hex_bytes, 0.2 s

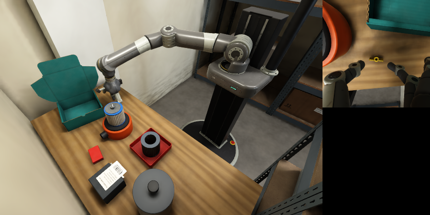R -298 745 780, 0 100 -1, -60 0 80, 63, tips 0 -44 176, 30 125 157, 0 42 178, -30 125 157. Base. Camera 811, 0 72 70, 100 -1 0

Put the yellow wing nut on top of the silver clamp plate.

7EB8038787E67EF838941800800800800800800800800800800800800800800800
